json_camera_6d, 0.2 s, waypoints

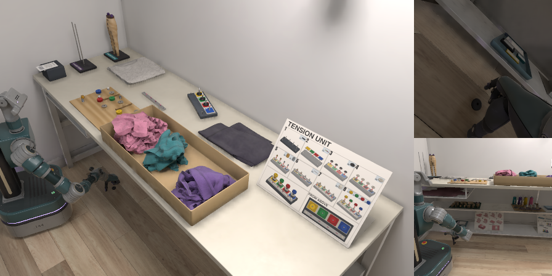R -682 345 2526, -1 80 60, 66 -45 61, 68, tips 15 -10 123, 15 102 125, 6 44 74, -10 40 66, -22 39 59. Base. Camera 1827, 0 -80 -60
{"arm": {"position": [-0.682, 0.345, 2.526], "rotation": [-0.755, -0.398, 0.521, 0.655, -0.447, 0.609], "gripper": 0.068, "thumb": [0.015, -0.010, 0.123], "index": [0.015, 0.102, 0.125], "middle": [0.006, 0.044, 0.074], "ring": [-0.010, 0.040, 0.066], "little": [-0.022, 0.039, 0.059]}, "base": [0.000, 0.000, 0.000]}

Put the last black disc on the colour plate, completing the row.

{"arm": {"position": [-0.683, 0.346, 2.526], "rotation": [-0.755, -0.398, 0.521, 0.655, -0.447, 0.609], "gripper": 0.047, "thumb": [0.015, 0.005, 0.123], "index": [0.015, 0.087, 0.121], "middle": [0.006, 0.044, 0.075], "ring": [-0.010, 0.040, 0.065], "little": [-0.022, 0.039, 0.060]}, "base": [0.000, 0.000, 0.000]}
